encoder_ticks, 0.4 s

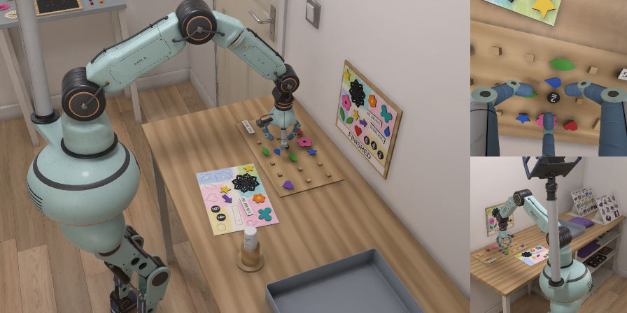R joints 24 52 80 3 44 -80, 533 -247 857, 0 0 -100, 60 80 0, 53, tips 0 -34 136, 30 17 136, -30 17 137. Torso joints 308. Base. Camera -444 -1228 1968, 47 60 -65, 78 -63 -1
2325,2636,2953,2086,2550,1141,53,0,-34,136,30,17,136,-30,17,137,308,0,0,2048

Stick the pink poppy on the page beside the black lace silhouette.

2300,2800,2614,2077,2718,1171,54,0,-34,135,31,17,137,-31,17,137,308,0,0,2048
